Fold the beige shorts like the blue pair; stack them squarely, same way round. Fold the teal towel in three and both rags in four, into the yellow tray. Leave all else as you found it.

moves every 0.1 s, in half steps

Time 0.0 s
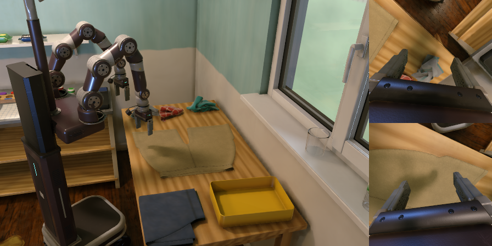C530 R448740643500600500430500572094e431615633 L406725721500600500430500572094e367614699

R498498499 L498498499
B502499497
B506498490
B511496479
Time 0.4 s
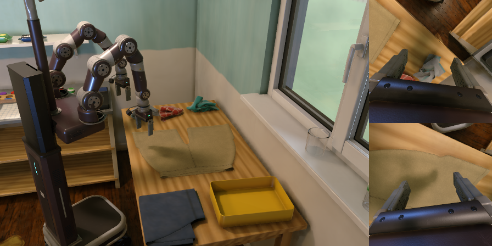C530 R450740642500600500432500573094e433615632 L410725720500600500432500573094e369614699

B517494469
B523492459
B528490450
B531488442
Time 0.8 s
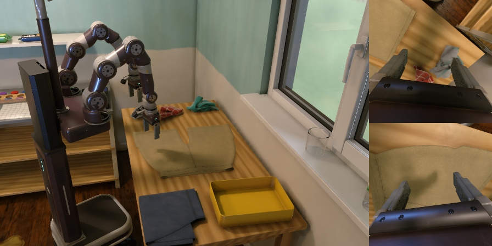C530 R461740632500600500442500582094e442615626 L432725715500600500442500582094e387614700

B535487436
B538485430
B540484426
B542483422
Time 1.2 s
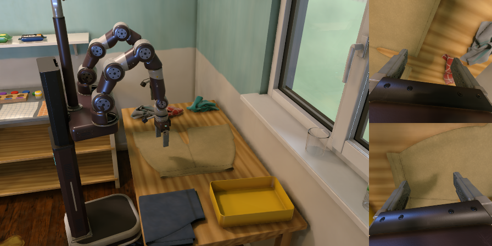C530 R476740613500600500461500592094e455615612 L466725701500600500461500592094e417614695

B543483421
L498498499 B543483420
B542484423
B541484424
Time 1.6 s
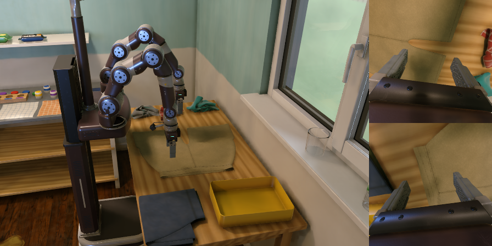C530 R488740589500600500484500599094e467615593 L498725677500600500484500599094e450614683

B538485429
B536486433
B533487441
B528489449
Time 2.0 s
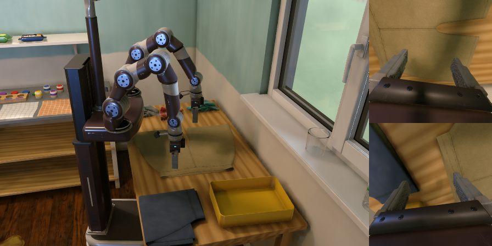C530 R493740568499600500504500600094e473615575 L520725652500600500504500600094e475614667

B523492458
B519494466
B513496477
R499498502 B507497487
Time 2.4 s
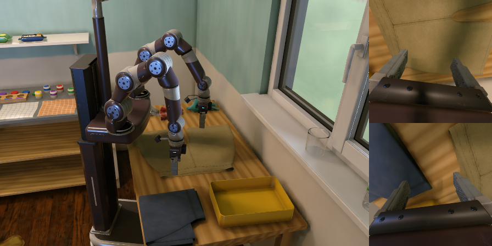C530 R493740558499600500513500599094e474615565 L528725639500600500513500599094e486614656

hold
hold
hold
hold
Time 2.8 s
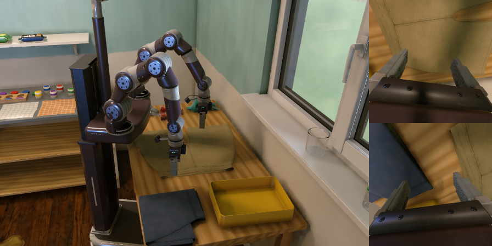C530 R493740557500600500513500599094e475615564 L528725638500600500513500599094e487614655

hold
hold
hold
hold
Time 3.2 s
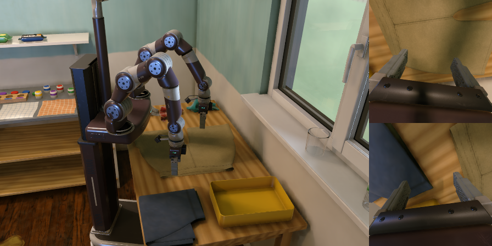C530 R493740557500600500513500599094e475615564 L528725638500600500513500599094e487614655

R498496501500504500500 L500498506500496500500
R500496500499508498500 L502500514501490498500
R502494499497512497500 L504500522503484497500
R501492498497514497496 L506500527505478496496
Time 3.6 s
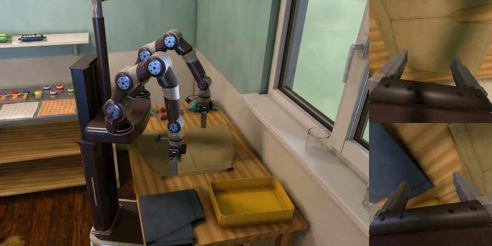C530 R494739557501600499520501598094e474615564 L529725642501600502504498600094e487614656

R503492497497518497500 L508502535505472495500
R503492497497522497500 L509502539507470494500
R503490497497522497500 L510502541507468494500
R505490495497522497496 L509500539507468494496
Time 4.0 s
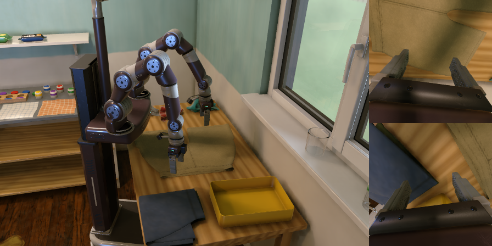C530 R495738556503600497533502594090e472614565 L531726649504600506484495599090e488614659

R503490495497522497500 L509500539507468494500
R503490495497522497500 L509502539507470494500
R503490497497522497500 L510502541507470494500
R505490496497522497496 L510500541507468494496
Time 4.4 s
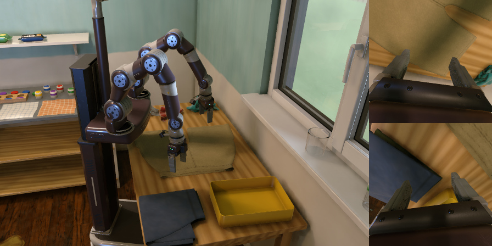C530 R496736555504600494549503587086e470613566 L534726657506599512460492591086e489615662

R503492497497522497500 L509500539507468494500
R503490495497522497500 L509502539507468494500
R503490495496522495500 L509502539507468494500
R503490495496522495496 L507500540507470494496
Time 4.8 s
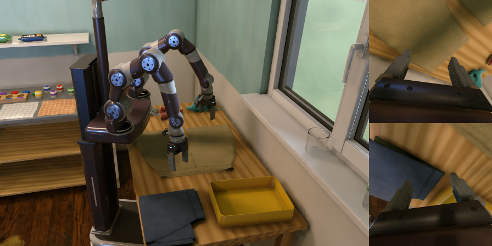C530 R497734553506599490565504576078e467612568 L537727667506598518436490577078e490616664

R503490495497522497500 L508500541507470494500
R503490495497522497500 L507502540507468494500
R503492495497522497500 L507502540507468494500
R503490495497522497496 L509500539507468494496
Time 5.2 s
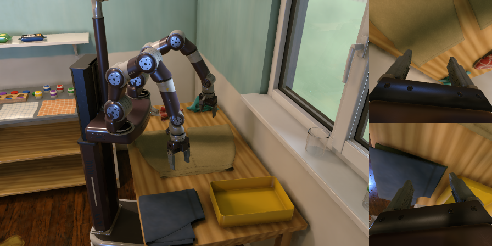C530 R498732552507599486577504563074e465612569 L539728676505597524420490558074e492618667

R503490497497522497500 L509500539507470494500
R501490498497522497500 L507500540507470494500
R503490495497522497500 L507502540507468494500
R503490495497522497496 L507502538507468494496
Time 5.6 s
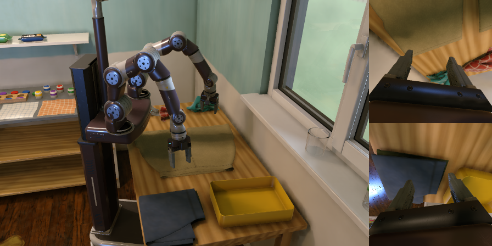C530 R499730551507598483587503549070e463612571 L541728684503596529407491537070e494620670

R503490495497522497500 L507500538507470496500
R503492495497522497500 L508500537507470494500
R502490493497522497500 L507502540507468494500
R501490496497520497497 L507500538507470494497
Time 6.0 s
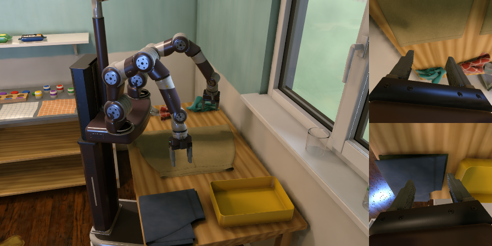C530 R500728550506598479594501534067e461612571 L543729693498594534401494513067e497623673

R501492496497518497500 L506500536507472494500
R501492496497516497500 L504500530507476496500
R501494498498514499500 L504500522505482496500
R501496498498510499500 L502500514503488497500
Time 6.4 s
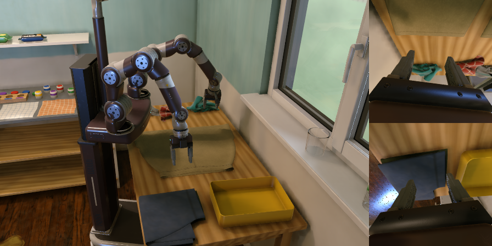C530 R501727549505597477597500523067e460613572 L544729698495593537400496497067e499625676

L500498508
R498498499500500500503 L499498502500498500503
R496498501
R496498501500500500496 L498498499500500500496
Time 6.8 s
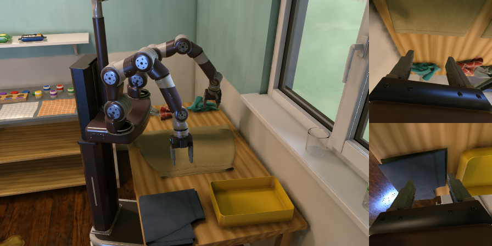C530 R501727549505597476598500522070e460613572 L544729699495593537400496495069e500626676

hold
hold
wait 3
L496496501
R498498499
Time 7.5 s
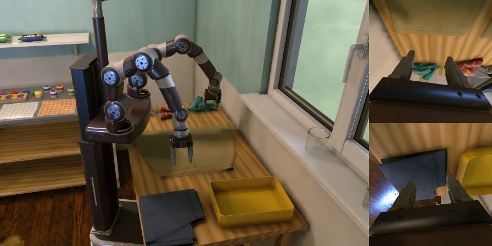C530 R500727549505597476598500522066e460613572 L544729699495593537400496495066e499625676

hold
L498498499
hold
R499498502 L500498500
R510498512502500499500 L505500503498500499500
R525500522 L510500506
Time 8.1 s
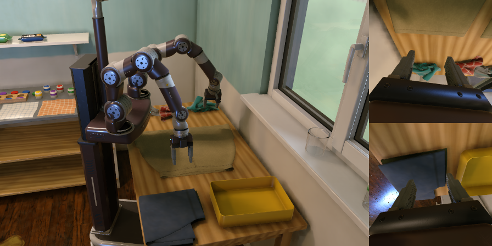C530 R501727550505597477598500522066e460613573 L545729699495593536400497495066e500626677

R541502536504502501500 L517502508495498497500
R557502546506502500503 L524504510491498498503
R568508556506502500500 L529508513489496497500
R573512560508500500495 L529512515489496497495
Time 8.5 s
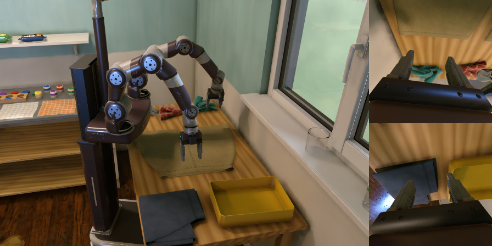C530 R513728559504598480598500520069e469616576 L550731701496595531400497493069e502628680

R571516561508500500500 L529516515489496497500
R568518558508502500500 L529518513489496497500
R568522556510502499500 L528522511489496497500
R565526552510500499500 L526526511489498497500
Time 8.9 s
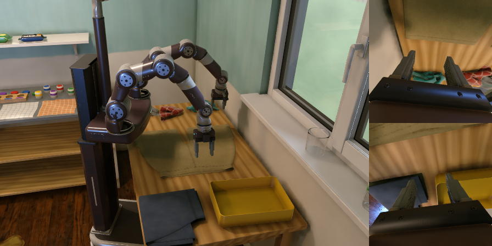C530 R527732571503599484598500519064e480623581 L556734704496597523400498491064e506634684

R560530550508500500500 L526528511488498495500
R557532548508502500503 L524530510488496495500
R554536545510502499500 L521534509489496497503
R551538542510500499494 L521536509489496497497
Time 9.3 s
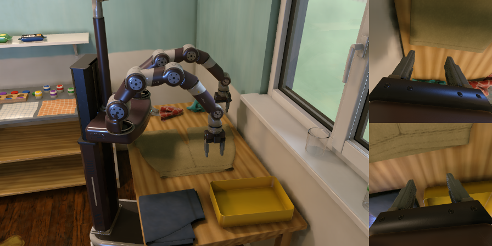C530 R542740583501600491598500518067e490634585 L562742706497599514401499488067e510643688

R548540538508500500500 L521538507488498495500
R545540535508502500500 L519538507488498495500
R540542532508502500500 L517538508489496497500
R538544531508502500500 L516540506489496497500
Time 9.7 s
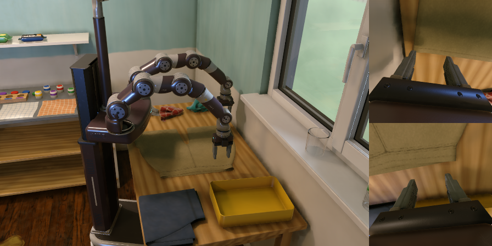C530 R552749591500600496599501517061e497647588 L567751708499600505401500485061e513653693

R537550527508500498500 L514544506493498496500
R533552522 L512548507495498497500
R526558518 L510552506
R519558515501500498500 L508550506
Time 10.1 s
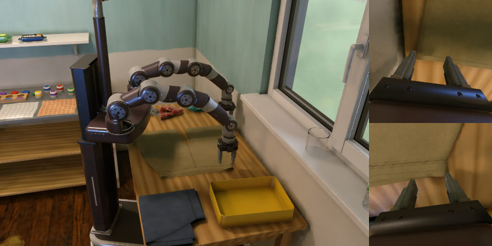C530 R559761596500600500599500517061e502663590 L571762710500600500401500484061e515666695

R513548509 L505542503
R509532504 L502528501
R504516501 L500512500
hold
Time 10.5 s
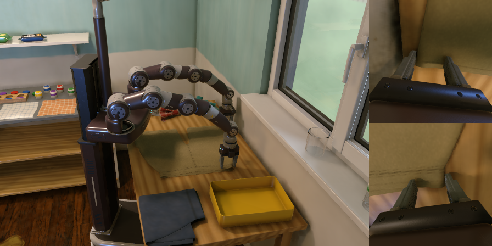C530 R561769598500600500599500516061e503672591 L572769711500600500401500484061e515674696

hold
hold
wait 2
R497498497
R497496497 L497496497
